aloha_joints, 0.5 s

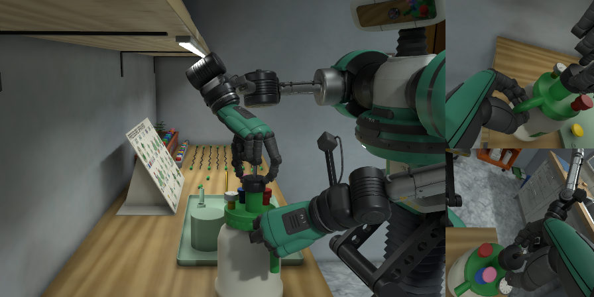R joints 91 5 -77 66 117 -88 -70, 428 119 270, -1 1 -100, -69 73 1, 51, tips 15 14 124, 24 79 126, 6 80 126, -10 40 66, -21 39 60. L joints 7 93 -27 124 122 -19 24, 411 195 179, -9 -81 -58, -99 -1 17, 10, tips 15 -34 124, 25 -60 125, 6 -59 125, -10 -43 56, -22 -42 51. Torso joints 284. Base. Camera 622 859 474, -17 -96 -20, -98 17 1
[0.122, 1.616, -0.466, 2.164, 2.123, -0.325, 0.421, 0.11, 0.015, -0.034, 0.124, 0.025, -0.060, 0.125, 0.006, -0.059, 0.125, -0.010, -0.043, 0.056, -0.022, -0.042, 0.051, 1.589, 0.080, -1.344, 1.157, 2.044, -1.535, -1.228, 0.53, 0.015, 0.014, 0.124, 0.024, 0.079, 0.126, 0.006, 0.080, 0.126, -0.010, 0.040, 0.066, -0.021, 0.039, 0.060, 0.284, 0.000, 0.000, 0.000]

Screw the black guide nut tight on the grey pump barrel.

[0.123, 1.616, -0.466, 2.164, 2.126, -0.327, 0.416, 0.00, 0.018, -0.066, 0.109, 0.021, -0.043, 0.118, 0.005, -0.044, 0.117, -0.011, -0.044, 0.055, -0.021, -0.041, 0.052, 1.579, 0.059, -1.347, 1.128, 2.039, -1.560, -1.286, 0.53, 0.015, 0.014, 0.124, 0.024, 0.080, 0.126, 0.006, 0.080, 0.126, -0.010, 0.040, 0.065, -0.021, 0.039, 0.060, 0.284, 0.000, 0.000, 0.000]
